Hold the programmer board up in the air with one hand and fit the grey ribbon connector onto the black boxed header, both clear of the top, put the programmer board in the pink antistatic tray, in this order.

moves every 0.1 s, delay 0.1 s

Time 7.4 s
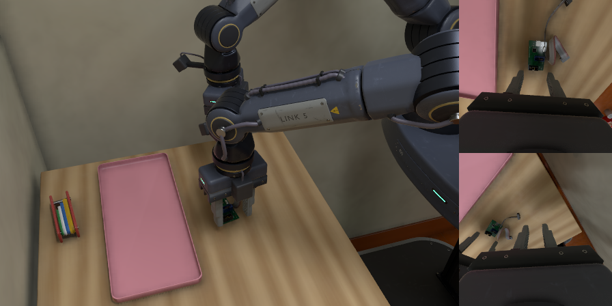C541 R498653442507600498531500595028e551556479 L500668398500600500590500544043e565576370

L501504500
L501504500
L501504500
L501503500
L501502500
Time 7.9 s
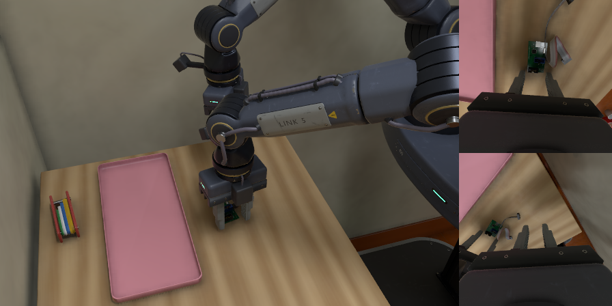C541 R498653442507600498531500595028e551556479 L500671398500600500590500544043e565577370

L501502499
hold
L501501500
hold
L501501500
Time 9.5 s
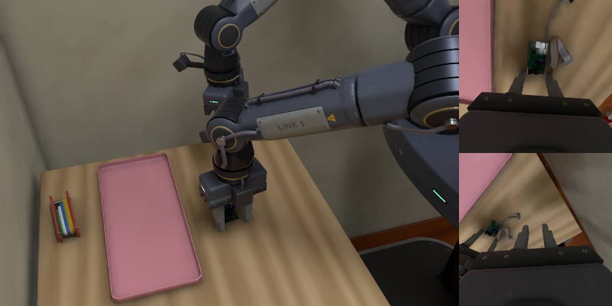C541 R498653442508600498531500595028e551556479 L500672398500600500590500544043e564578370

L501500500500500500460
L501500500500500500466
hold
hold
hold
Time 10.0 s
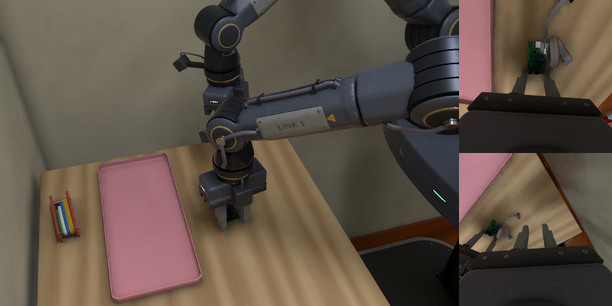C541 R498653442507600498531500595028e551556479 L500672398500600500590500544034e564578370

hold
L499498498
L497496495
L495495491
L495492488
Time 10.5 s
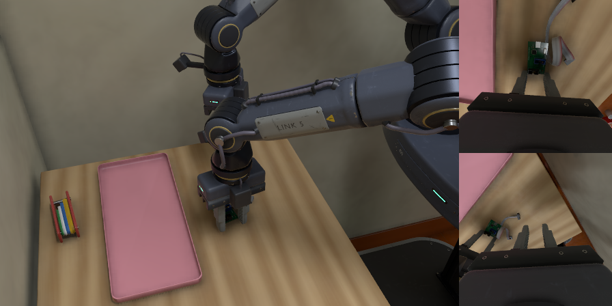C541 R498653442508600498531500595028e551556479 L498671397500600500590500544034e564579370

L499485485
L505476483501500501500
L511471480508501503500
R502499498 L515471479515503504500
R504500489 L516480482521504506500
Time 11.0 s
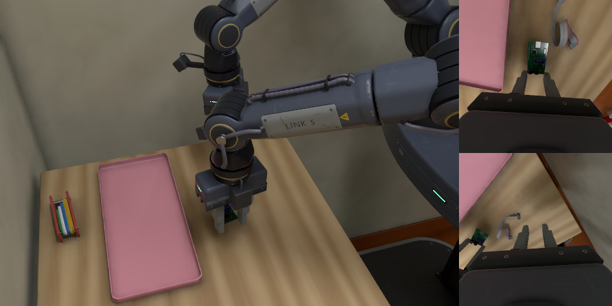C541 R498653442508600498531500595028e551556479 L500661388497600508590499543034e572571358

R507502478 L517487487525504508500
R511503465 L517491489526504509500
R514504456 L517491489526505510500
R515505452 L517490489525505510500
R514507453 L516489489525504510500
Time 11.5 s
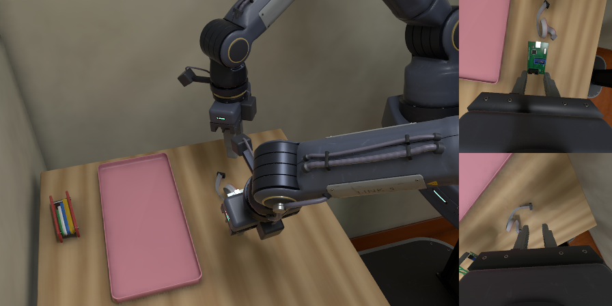C541 R503655425508600498531499595028e551558468 L509655381486585551594496533034e589575330

R510515466 L515490490523503509500
R506523481 L513492492520502508500
R503521493 L510493494515502506500
R502513499 L507495497510502504500
R501506501 L503497499
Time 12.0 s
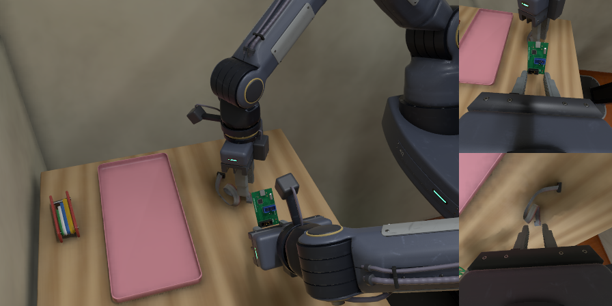C541 R506664412508600498531499595028e548563460 L515650375478560577596499528034e600587315

R500502502 L501499501501500501500
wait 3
R501499501 L501499501
hold
R501499502 L501499502
hold
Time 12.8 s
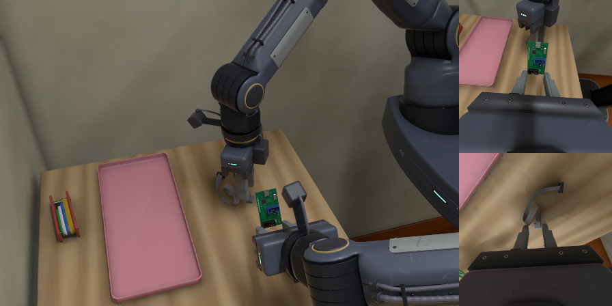C541 R506665412507600498531500595028e548563460 L515650375478557579596500528034e600587315

hold
hold
R499499504498500499500
R498499506496501498500
R498500507495501498500
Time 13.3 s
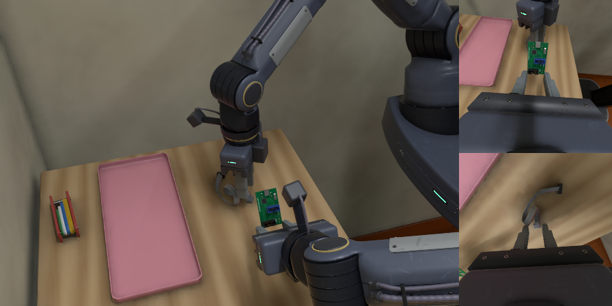C541 R505665413509600495532502595028e547563462 L515650376478557579596500528034e600587315

R500500505496501498500
hold
R500499502
hold
hold
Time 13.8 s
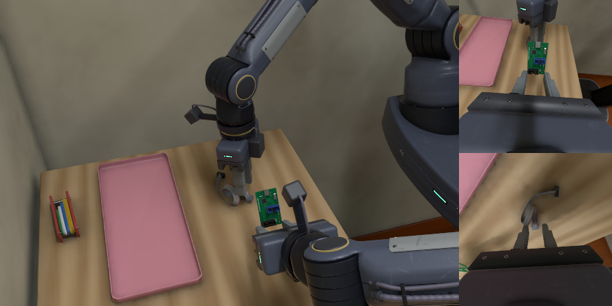C541 R505665415511599492533504594028e546563465 L515650376478557579596500528034e600587315

hold
hold
R501503500498501500496
R501506500496501500500
R501508501496501500500
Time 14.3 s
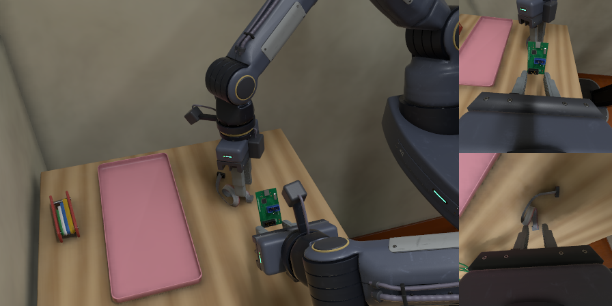C541 R505667415511599489534507594024e546564466 L515650376478557579596500528034e600587315

R501509500496501500500
R502509500
R502507500
R502505500
R501503500
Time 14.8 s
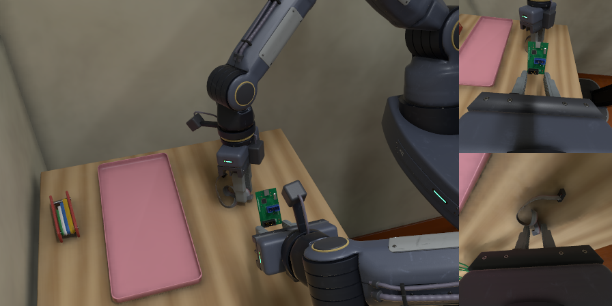C541 R506671414511598486534510593024e544566467 L515650376478558579596500528034e600587315

hold
hold
hold
hold
hold
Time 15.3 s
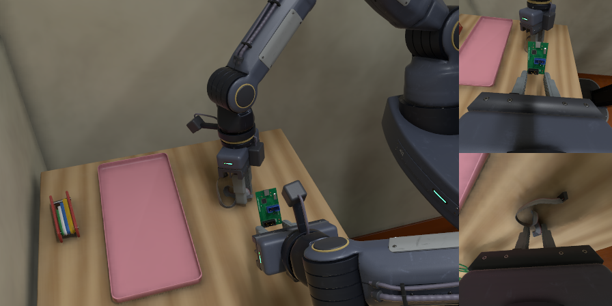C541 R506671414511598486534510593024e544566467 L515650376478558579596500528034e600587315

hold
hold
R503498500502500501503
R505497499504500502500
R508498498507500504500
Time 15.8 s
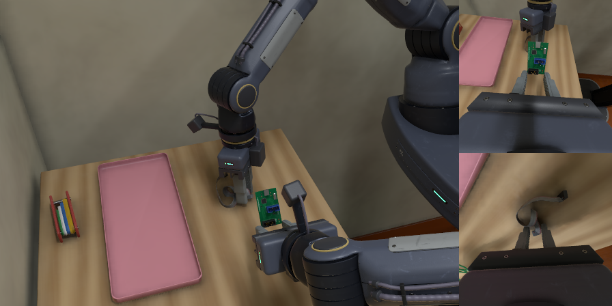C541 R506671414509599488534508594027e545565465 L515650376478558579596500528034e600587315

R509500498509499505500
R508502498508499504500
R505502500506500502500
R502501501503500501500
R501500500
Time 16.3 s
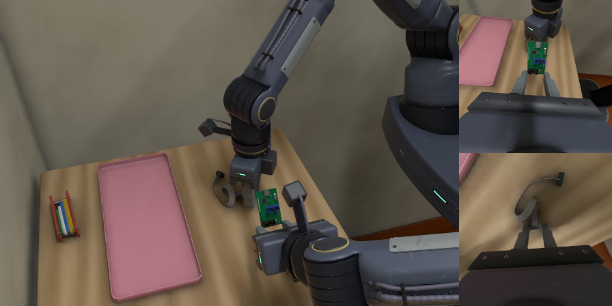C541 R509671413504600501533498594027e549563457 L515650376478557579596500528034e600587315

hold
hold
hold
hold
R498499502496502499500
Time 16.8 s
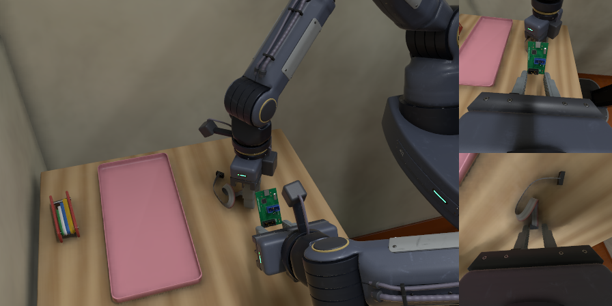C541 R509672413504600500533498594027e549563457 L515650376478557579596500528034e600587315

R494499503493504497496
R492499504492506497500
R492499503492506497500
R495499502493504497500
R496499502495503498500
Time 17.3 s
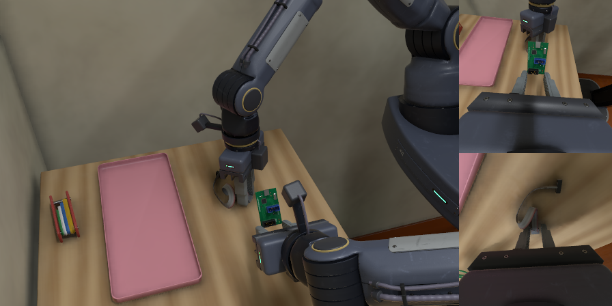C541 R506671414508599487541508591023e545565465 L515650376478558579596500528034e600587315

hold
hold
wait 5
R501499501500500500477
hold
hold
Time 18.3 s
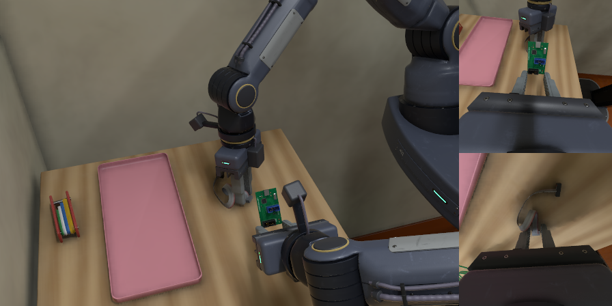C541 R505671414509598485543510590023e545565466 L515650376478558579596500528034e600587315

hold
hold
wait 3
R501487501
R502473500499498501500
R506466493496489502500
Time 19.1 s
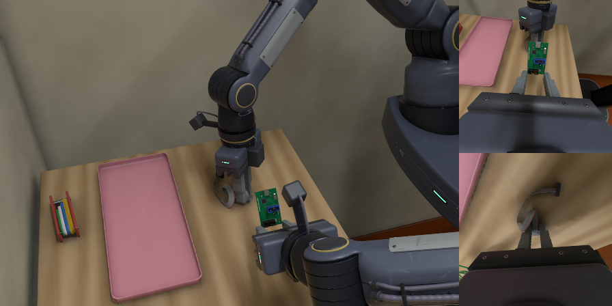C541 R505668414509598485543510590016e547562467 L515650376478557579596500528034e600587315

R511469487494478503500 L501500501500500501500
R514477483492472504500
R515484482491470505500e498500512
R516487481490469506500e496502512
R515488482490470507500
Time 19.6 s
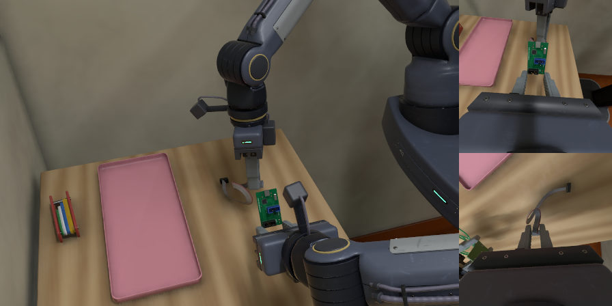C541 R511655406510597476499524597016e548559473 L515650376477557579596500528034e600588315

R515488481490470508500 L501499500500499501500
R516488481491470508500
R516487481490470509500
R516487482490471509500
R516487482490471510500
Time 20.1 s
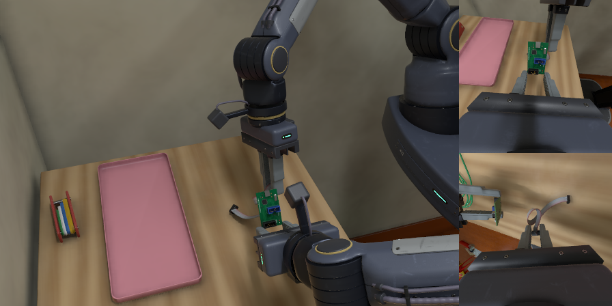C541 R519649395512593465444535575016e548560477 L515650375476557579596501528034e601588314

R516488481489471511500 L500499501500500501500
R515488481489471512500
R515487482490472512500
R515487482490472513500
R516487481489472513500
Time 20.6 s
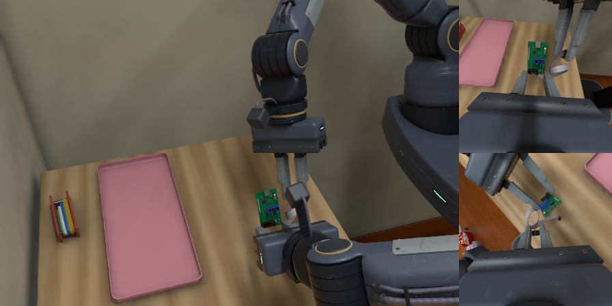C541 R527642385514588455408528528016e546562479 L515650375476557579596502528034e601588314

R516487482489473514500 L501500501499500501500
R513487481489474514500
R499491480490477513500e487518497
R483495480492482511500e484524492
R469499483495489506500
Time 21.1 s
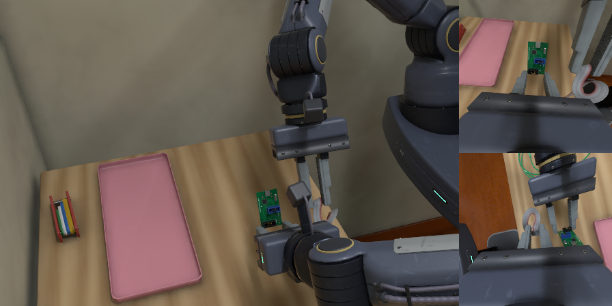C541 R530637374516583446403504478016e540569478 L515650375475557578596503528034e601588314

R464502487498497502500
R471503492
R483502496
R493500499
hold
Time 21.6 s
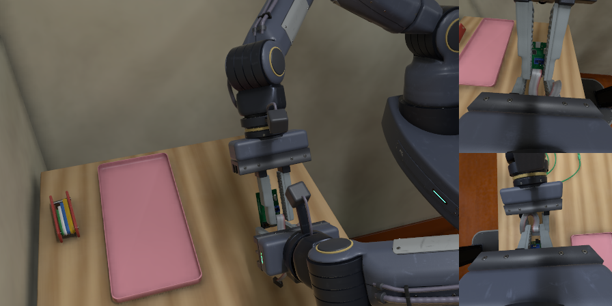C541 R517638368516582445404501473016e537576473 L515650375475557578596503528034e601588314

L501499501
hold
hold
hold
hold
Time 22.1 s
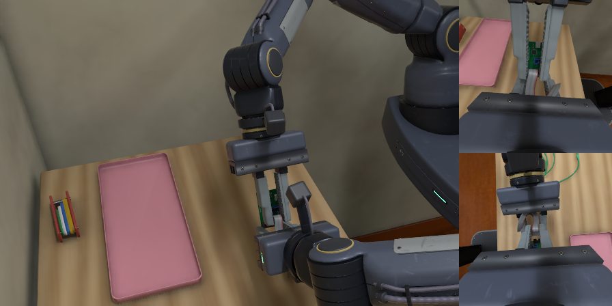C541 R516638368516582445404500473016e537576473 L515650375475557578596503528034e601588314

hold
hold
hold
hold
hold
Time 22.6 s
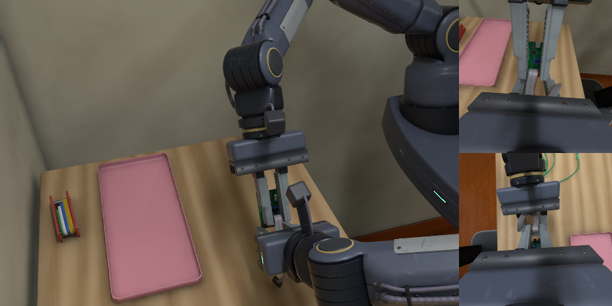C541 R516638368516582445404500473016e537576473 L515650375475557578596503528034e601588314

hold
hold
hold
hold
hold
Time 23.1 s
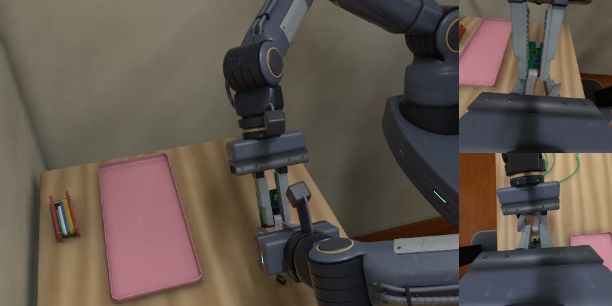C541 R516638368516582445404500473016e537576473 L515650375475557578596503528034e601588314

hold
hold
hold
R500501502496500499500
R500504502491500498500
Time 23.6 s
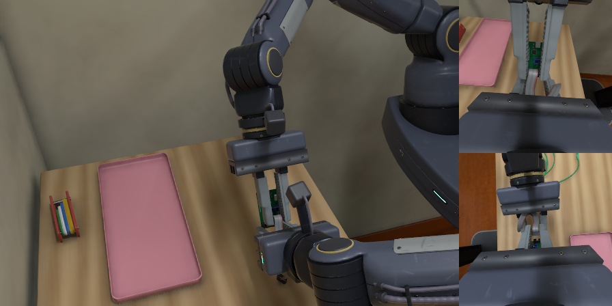C541 R516638368516581444404500473016e536577474 L515650375475557578596503528034e601588314

R500506504488500497500
R500506504487501497500
R500505504490501497500
R500505505492500498500
R500504504
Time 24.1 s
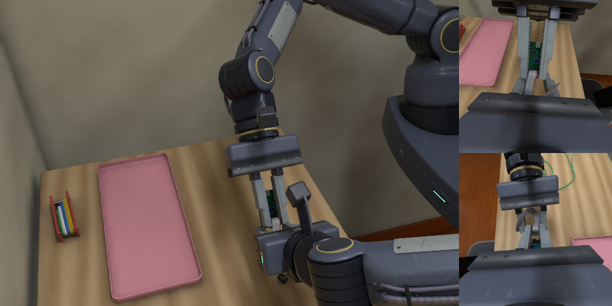C541 R516641370519568430404500474016e532585484 L515650375475557578596503528034e601588314

R500503504
R501500502500500500500
hold
hold
hold
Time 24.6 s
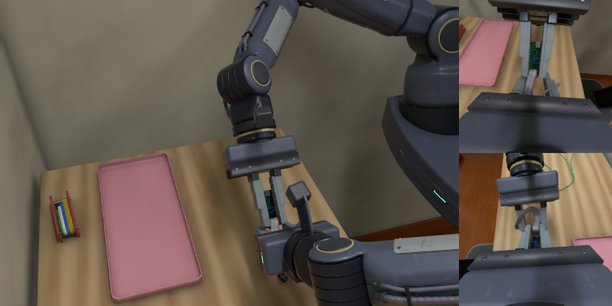C541 R516642371520566428404500474016e532586485 L515650375475557578596503528034e601588314

hold
R500501502
R499502503
R499503503
R500502503
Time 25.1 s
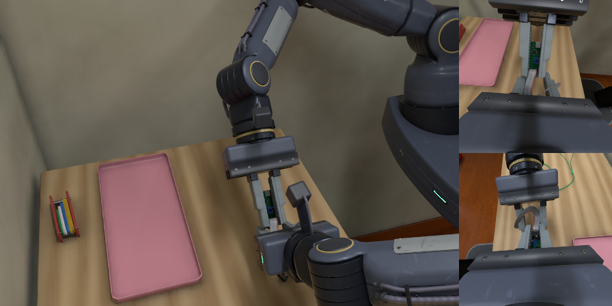C541 R515643371520566428404500474016e531587485 L515650376475557578596503528034e601588314

R500502504
R500502504
R500502504
R500503504
hold
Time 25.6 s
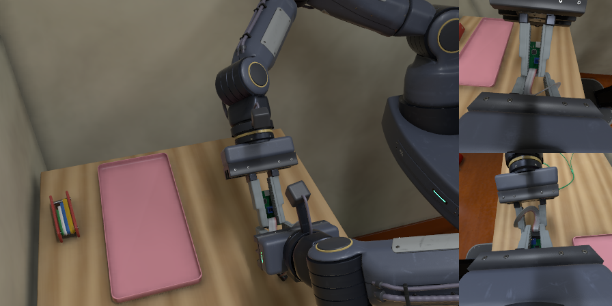C541 R515644372520566427404500473016e531588486 L515651376475557578596503528034e601588314

R499502504
hold
hold
hold
hold
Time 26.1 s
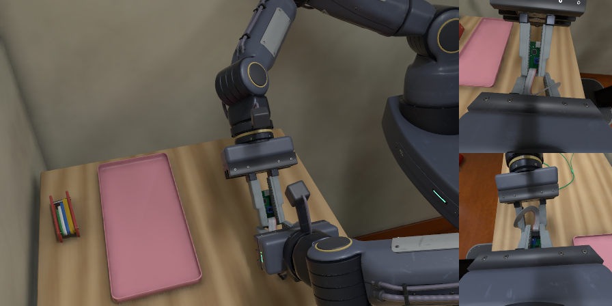C541 R515644372520566427404500473016e531588487 L515651376476557578596503528034e601588314

hold
R500501501
R501500500
R501499499
R501499500500500500510
R501499500500500500508
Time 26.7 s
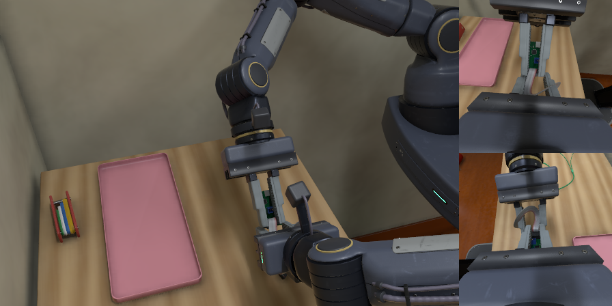C541 R515644372520566428404500473016e531587486 L515650376475557578596503528034e601588314

hold
hold
R501499502
R500495506502500501500
R498489510505500502500
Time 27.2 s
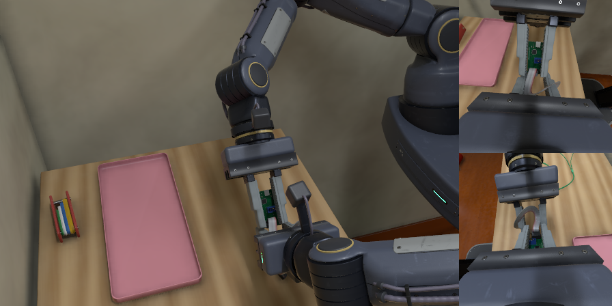C541 R515643372520566428404500474024e532586486 L515650376475557578596503528034e601587314

R497477513509500503500
R496470515513502502522
R497472516514512494500
R497480516514523485500
R497490513512533477500
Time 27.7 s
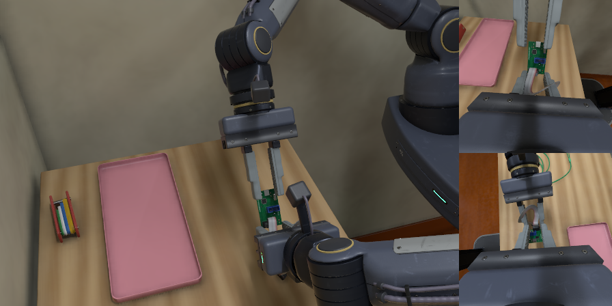C541 R513632379515579441401508486024e539571483 L515650375475557578596503528034e601588314

R498496510510540472500e508488497
R500500508509543470500
R501503506509543470500
R502505504508542471500
R501508502508541472500
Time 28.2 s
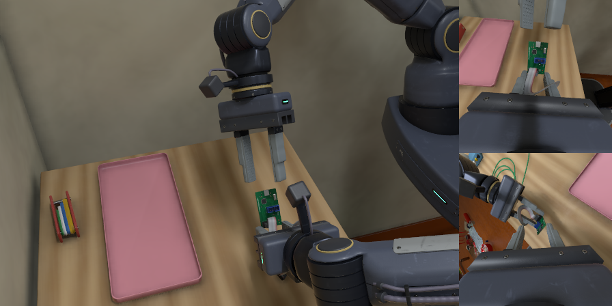C541 R512631383515582444435551557046e544564481 L515650375475557578596503528034e601588314

R503517494506531478500
R505526485504519486500
R505529482502509494500
R505525484
R505518489
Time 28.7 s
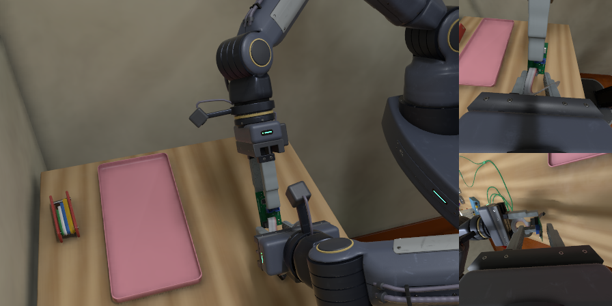C541 R514643377516582445480558579046e542567473 L515650375475557578596503528034e601588314

R504510494
R502504498
hold
hold
hold
